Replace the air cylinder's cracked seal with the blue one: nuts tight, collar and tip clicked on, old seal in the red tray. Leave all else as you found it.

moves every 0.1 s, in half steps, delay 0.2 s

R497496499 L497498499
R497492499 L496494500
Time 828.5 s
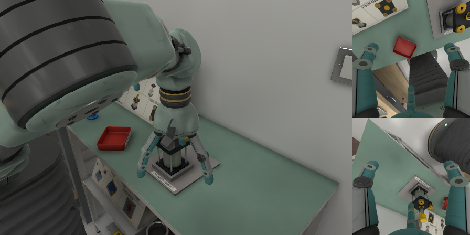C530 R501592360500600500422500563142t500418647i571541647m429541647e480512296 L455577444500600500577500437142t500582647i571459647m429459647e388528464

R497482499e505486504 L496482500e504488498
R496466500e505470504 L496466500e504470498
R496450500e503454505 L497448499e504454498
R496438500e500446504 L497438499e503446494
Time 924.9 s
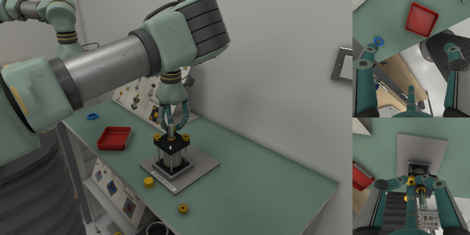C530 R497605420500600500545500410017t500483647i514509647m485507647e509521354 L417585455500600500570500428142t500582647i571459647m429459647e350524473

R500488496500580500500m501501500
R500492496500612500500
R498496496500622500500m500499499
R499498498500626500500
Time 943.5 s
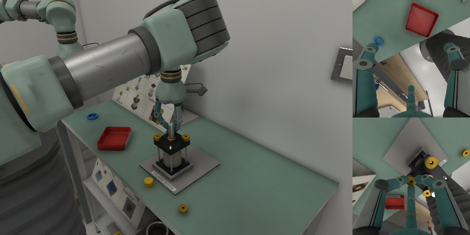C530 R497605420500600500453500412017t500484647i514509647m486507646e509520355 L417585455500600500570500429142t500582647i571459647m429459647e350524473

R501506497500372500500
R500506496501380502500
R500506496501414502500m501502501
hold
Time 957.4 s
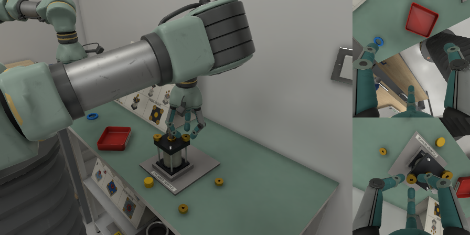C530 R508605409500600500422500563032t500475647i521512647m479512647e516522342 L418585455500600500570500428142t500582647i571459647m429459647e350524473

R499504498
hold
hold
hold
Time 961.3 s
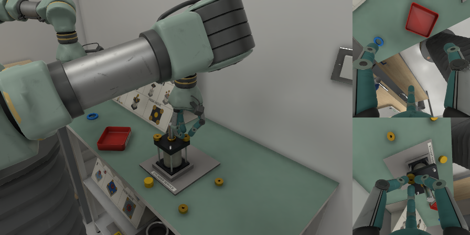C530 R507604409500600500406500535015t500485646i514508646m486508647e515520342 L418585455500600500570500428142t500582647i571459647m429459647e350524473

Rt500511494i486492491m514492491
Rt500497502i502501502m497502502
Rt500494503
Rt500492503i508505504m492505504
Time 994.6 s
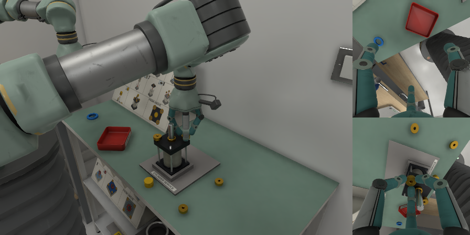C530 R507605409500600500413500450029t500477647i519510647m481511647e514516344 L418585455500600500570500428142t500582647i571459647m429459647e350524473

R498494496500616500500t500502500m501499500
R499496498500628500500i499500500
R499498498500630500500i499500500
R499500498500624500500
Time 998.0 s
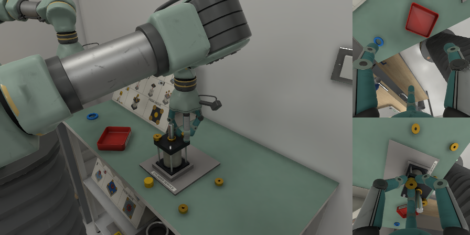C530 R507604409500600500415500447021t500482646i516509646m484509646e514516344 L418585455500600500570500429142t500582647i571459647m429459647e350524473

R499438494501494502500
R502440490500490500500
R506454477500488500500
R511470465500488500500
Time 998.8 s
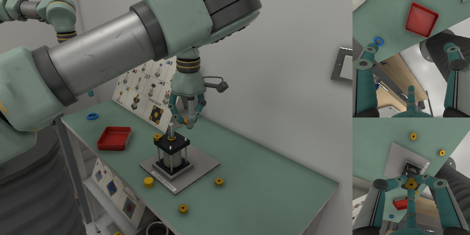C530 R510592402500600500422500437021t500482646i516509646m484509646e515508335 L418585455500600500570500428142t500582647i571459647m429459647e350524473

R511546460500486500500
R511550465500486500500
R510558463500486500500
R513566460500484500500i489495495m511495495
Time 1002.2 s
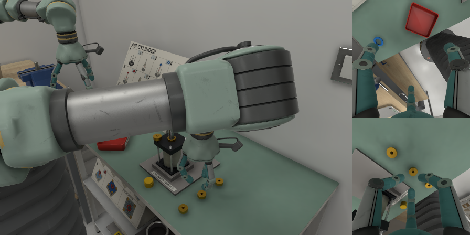C530 R515621382500600500442500419035t500475647i522513646m478513647e523529320 L418585455500600500570500428142t500582647i571459647m429459647e350524473

R469428527500516500500
R463420533500518500500e486452534
R459412537498520501500
R454412542498522501500
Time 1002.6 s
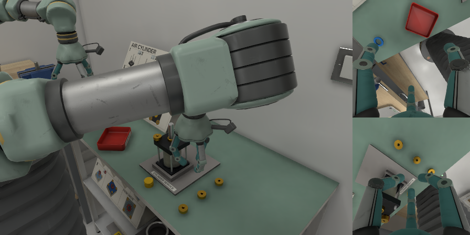C530 R510609387500600501434500425035t500475647i522513647m478513647e522522323 L418585455500600500570500429142t500582647i571459647m429459647e350524473

R450420547500524500500
R444434552500524500500
R438450559500522500500
R437470560500520500500
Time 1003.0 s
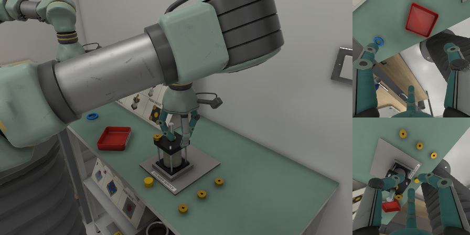C530 R501595395500600500424500435035t500475647i522513647m478513647e518513330 L418585455500600500570500428142t500582647i571459647m429459647e350524473

R438484558500518500500
R448494547500516500500
R457496538500512500500
R472498524500508500500
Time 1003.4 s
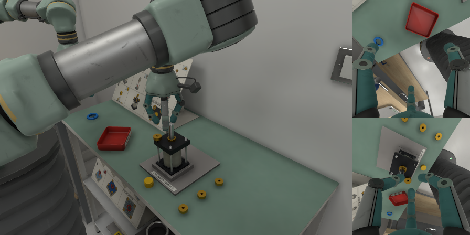C530 R490591406500600500417500444035t500475647i522513647m478513647e513511342 L418585455500600500570500428142t500582647i571459647m429459647e350524473

R482498514
R491498505501502502500
hold
R497496499
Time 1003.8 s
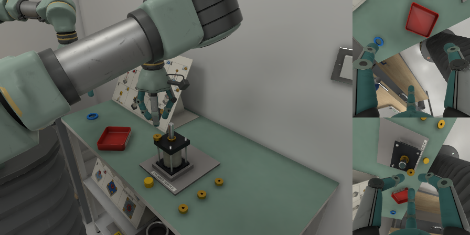C530 R486591410500600499415500447035t500475647i522513647m478513647e511512347 L418585455500600500570500428142t500582647i571459647m429459647e350524473

hold
hold
hold
R501500497502504499500t500501500i499500500m501499500
R501504497502508499500
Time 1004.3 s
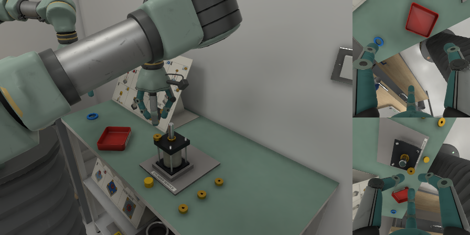C530 R486591410500600500415499448035t500475647i522513646m478513647e511512347 L418585455500600500570500428142t500582647i571459647m429459647e350524473

R500510496500514500500
R500514496500518500500
R501524497500522500500
R501532497500520500500
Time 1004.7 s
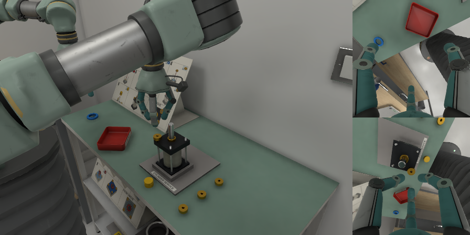C530 R486593410500600500411500454033t500476646i521513646m479512647e511513347 L418585455500600500570500428142t500582647i571459647m429459647e350524473

R501546497500514500500
R499552498
R499550498
R499540498
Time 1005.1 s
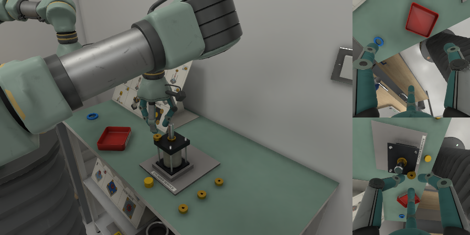C530 R486600410500600500407500463033t500476646i521513646m479512647e512518348 L418585455500600500570500429142t500582647i571459647m429459647e350524473

R500528496
R500518496
R500508496
R498504496
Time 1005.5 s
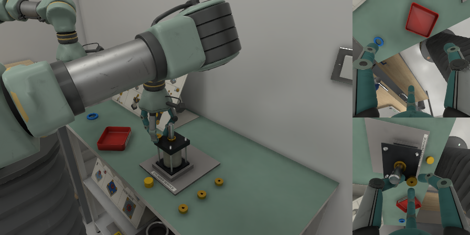C530 R486607410500600500407500463033t500476646i521513646m479512647e513522349 L418585455500600500570500428142t500582647i571459647m429459647e350524473

R499500498
hold
hold
hold
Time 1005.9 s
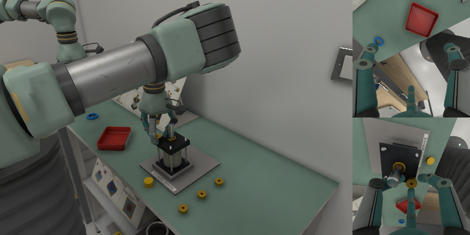C530 R486607410500600500407500463033t500476646i521513646m479512647e513523349 L418585455500600500570500428142t500582647i571459647m429459647e350524473

Rt500504500i497498500m504498500
R500498496500498500500t500505500i496497500
R500498496500496500500t500505500m504498500
R500498496500494500500t500505500i496497500m504498500
Rt500505500i496498500m505497500
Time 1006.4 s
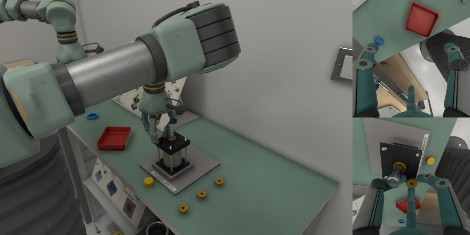C530 R486608410500600500408500462025t500480647i518510647m482510647e513523349 L418585455500600500570500428142t500582647i571459647m429459647e350524473

R500496496500488500500t500501499i499499499m502499499
R498498496500452500500t500508496i489494494m512493494
R498498496500412500500t500516491i480488487m521488486
R499498498502384499500t500521488i475485483m527486481
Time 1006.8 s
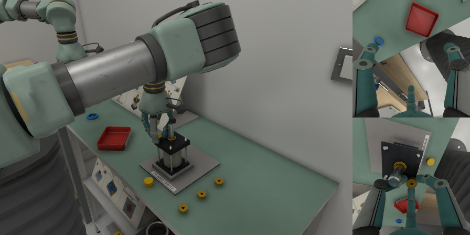C530 R486607410500600500412500452022t500482647i516510646m483509647e513523349 L418585455500600500570500428142t500582647i571459647m429459647e350524473

R501496497503374501500i476486484m527487482e492482506
R500496496501372502500m527488483
R500496496500378500500t500519490
R500496496500414500500
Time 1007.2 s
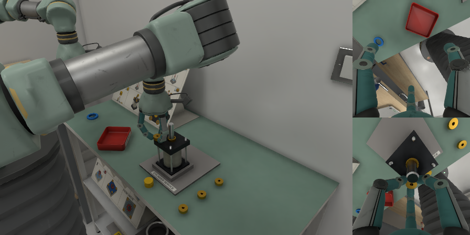C530 R486608410500600500467500405019t500483646i515509645m483508646e511520350 L418585455500600500570500428142t500582647i571459647m429459647e350524473

hold
hold
hold
hold
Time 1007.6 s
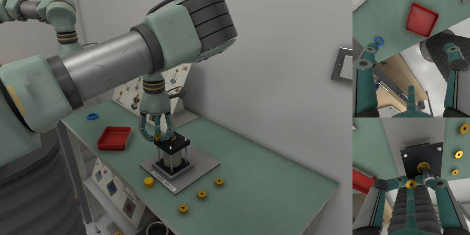C530 R486608410500600500505500400019t500483646i515509645m483508646e511519351 L417585455500600500570500429142t500582647i571459647m429459647e350524473

R500494496t500515492i482489489m521491488
R500490496t500505498i494496497m508497497
R500480496t500499500i501500500m499500500
R500470496t500498500i502501500m498501500
R498472496t500498499i502502499m498501499
Rt500498500i502502500m498501500
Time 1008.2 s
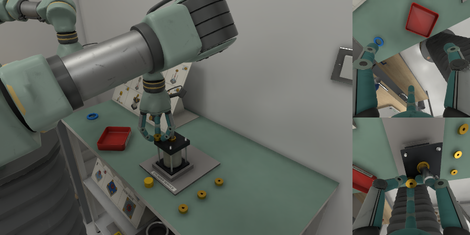C530 R486605410500600500504500400023t500481646i517509646m482508647e511517350 L418585455500600500570500428142t500582647i571459647m429459647e350524473

Rt500497500m498502500
Ri502501501m499502500
hold
R501498497t500499501
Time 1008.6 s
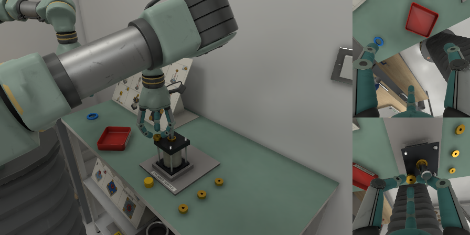C530 R486604410500600500504500400028t500478646i519511646m480510646e511516350 L418585455500600500570500428142t500582647i571459647m429459647e350524473

Rt500499501m500501501
R500498496500522500500t500504501i497498501m504499501
R500498496500566500500t500505500
R500498496500604500500t500506500i496498500m505497500
R499498498500624500500t500505500i495497500m505497500
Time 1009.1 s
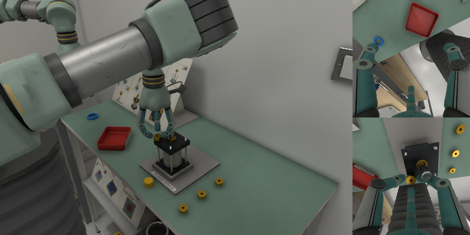C530 R486604410500600500497500400026t500479647i518511647m481511647e511517350 L417585455500600500570500428142t500582647i571459647m429459647e350524473

R499498498499628498500t500504499i495497498m506497498
R501498497499630498500t500512494i484491491m516491491
R500496496500608500500t500504498i495497497m506497497
R498496496502564499500t500509496i489494494m511494494
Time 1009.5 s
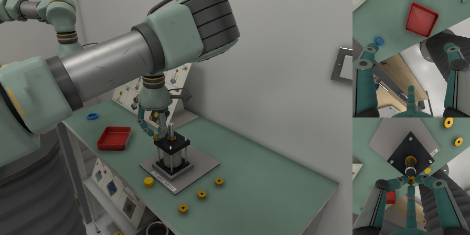C530 R486604410500600500430500428013t500486646i513507646m488507646e512519349 L418585455500600500570500428142t500582647i571459647m429459647e350524473

R498498496500526500500t500494503i507504504m494504504
Rt500495503i506503504
hold
Rt500498501
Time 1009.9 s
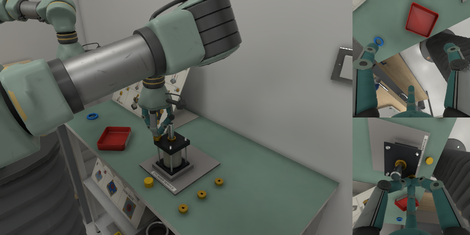C530 R486604410500600500408500460004t500489645i509505644m492505644e512520349 L418585455500600500570500428142t500582647i571459647m429459647e350524473

R501502497t500497500i502502500m497501500
R501512497i502502500
R501516497502476499500m498501500
R498512496502436499500
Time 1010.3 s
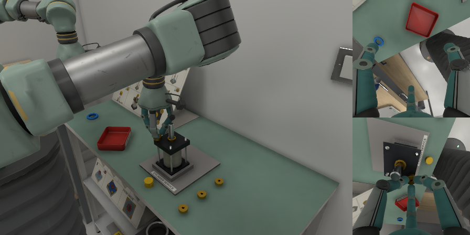C530 R486604410500600500408500460014t500485646i513507646m487507646e512520349 L418585455500600500570500428142t500582647i571459647m429459647e350524473

R500510496500398500500
R500508496500378500500m498502502
R503508496500374500500t500504499i497497499m503500500
R503508496500372500500t500506498i495496498m505499499
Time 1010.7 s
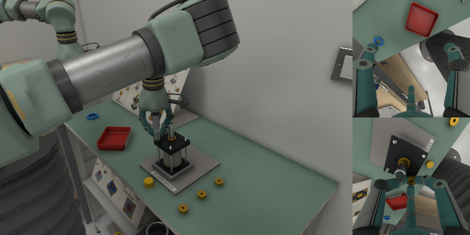C530 R486605410500600500432500427016t500483646i514509646m487506645e512519350 L417585455500600500570500428142t500582647i571459647m429459647e350524473

R503502496500396500500i494496497m505498498
R502494495500436500500m506498498
R503488496500496500500t500504498i494495497m507498497
R501488497500556500500t500504498i493495496m508498496e498494501
